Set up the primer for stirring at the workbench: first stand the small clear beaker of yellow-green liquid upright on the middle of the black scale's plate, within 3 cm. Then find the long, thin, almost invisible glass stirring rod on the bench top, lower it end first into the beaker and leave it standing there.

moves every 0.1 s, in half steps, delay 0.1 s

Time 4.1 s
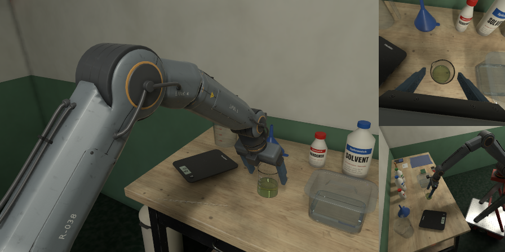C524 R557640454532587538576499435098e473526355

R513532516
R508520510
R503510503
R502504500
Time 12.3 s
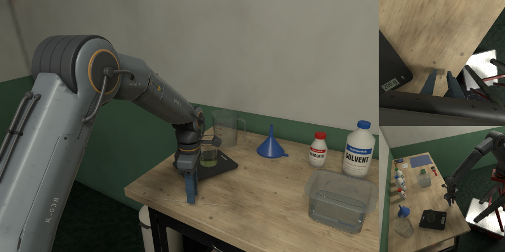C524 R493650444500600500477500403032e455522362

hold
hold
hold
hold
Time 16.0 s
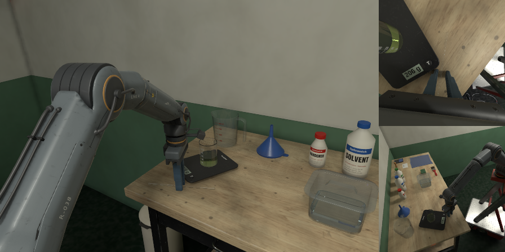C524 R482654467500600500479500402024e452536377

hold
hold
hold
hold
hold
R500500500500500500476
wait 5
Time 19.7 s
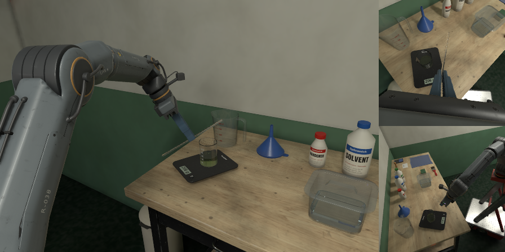C524 R497608479552585508514500401006e440526371

R540452539506480468500
R541456541508480467500
R542458546510480468500
R544464548510480469500
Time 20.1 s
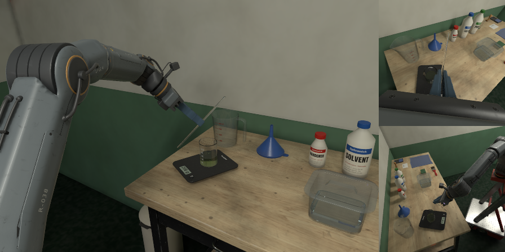C524 R506598488568570521529500404006e439525371

R548470549512480470500
R550474554514478468500
R550480556513480472500
R549492553509486482500
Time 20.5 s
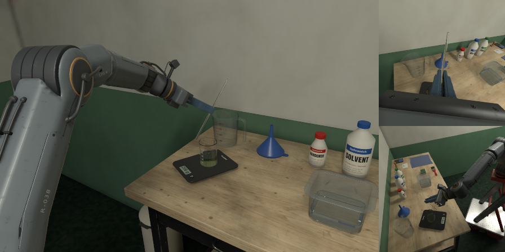C524 R516593499577552537543500410006e441528373

R546500547507492489500
R533508533
R520510517
R508504508
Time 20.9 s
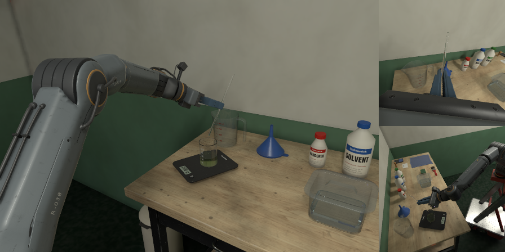C524 R523594507578547541546500411006e444533377

R501502502
hold
hold
R498508500
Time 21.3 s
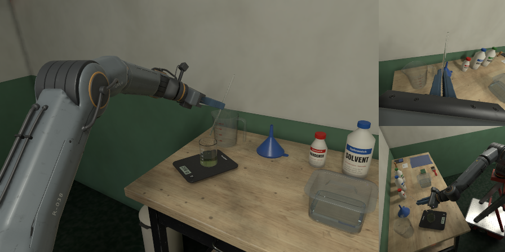C524 R524594507578547541546501411006e445534378

R495520497
R491542496
R487558493
R485570492
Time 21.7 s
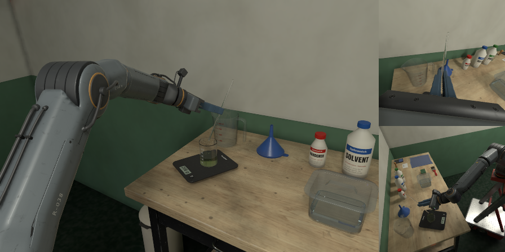C524 R522601507578547541546501411006e444535379

R484570490
R485566492
R487552493
R491540496
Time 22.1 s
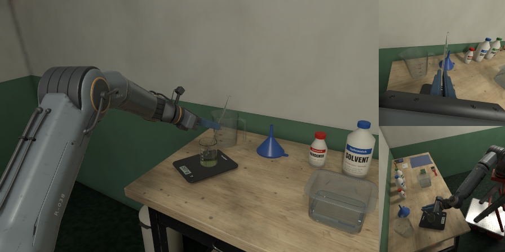C524 R519615505578547541546501411006e443537381

R495528497
R497518497
R496512499
R498506500
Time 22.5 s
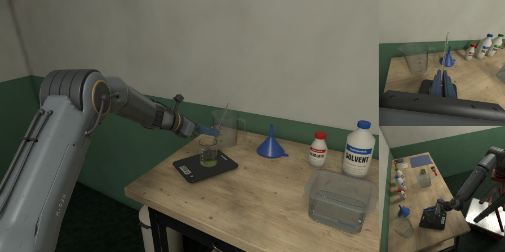C524 R518621504578547541546501411006e443539382

R500504500
hold
R500500500
hold
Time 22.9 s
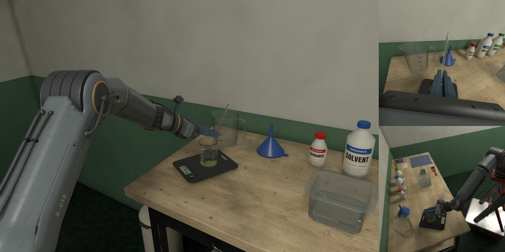C524 R518622504578547541546501411006e443540383

hold
R500500500500500500523
hold
hold
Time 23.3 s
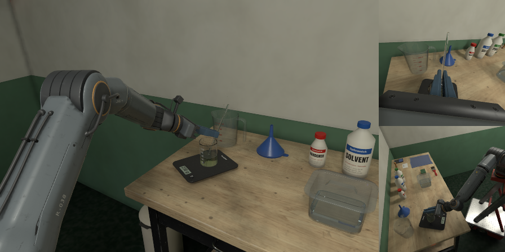C524 R518622504578547541546501411006e443540383

hold
hold
hold
R500498498500500500540
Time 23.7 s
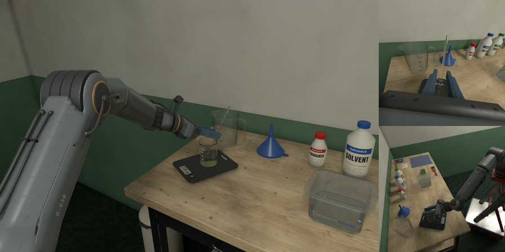C524 R518622504578547541546501411029e443540383

R497492497500500500540
R491484494500500500540
R480470489500500500540
R473456485500500500540
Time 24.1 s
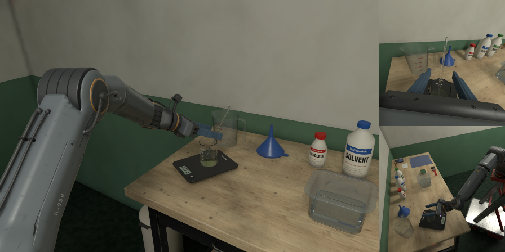C524 R516620503578547541546500411069e443538382

R464442481500500500540
R460436478500500500540
R462438480500500500525
R471450483
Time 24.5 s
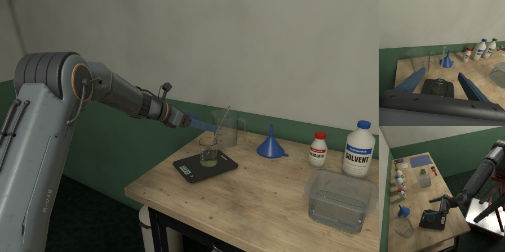C524 R508607499578547542547501412109e438530376

R480468489
R485478494
R495492497
hold
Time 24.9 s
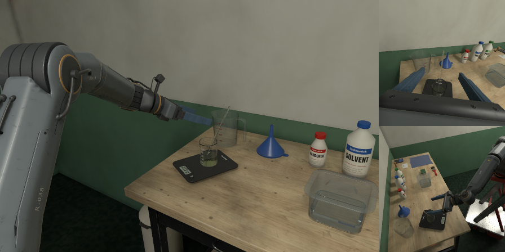C524 R504600497578547542547501412110e436525371

hold
R500500500
hold
hold
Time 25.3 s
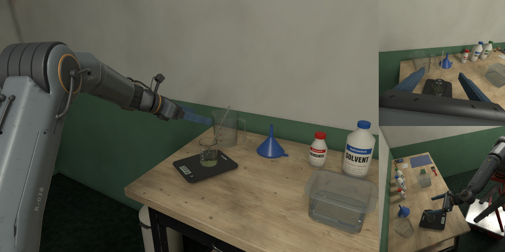C524 R504600497578547541547501412110e436525371

hold
hold
hold
hold
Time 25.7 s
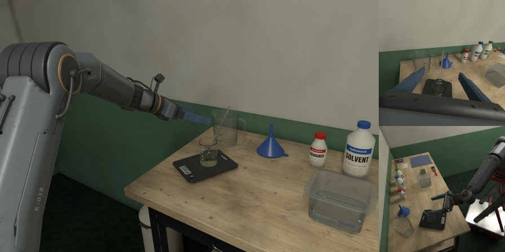C524 R504600497578547541547501412110e435525371

hold
hold
hold
hold
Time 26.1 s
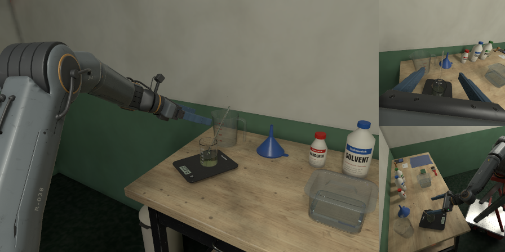C524 R504600497578547541547501412110e435525371

hold
hold
hold
hold
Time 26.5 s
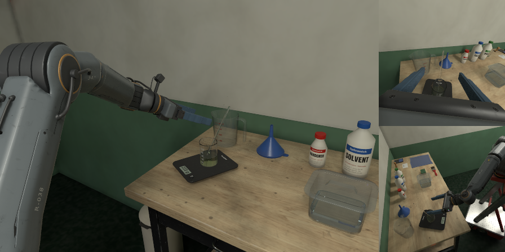C524 R504600497578547541547501411110e435525371

done
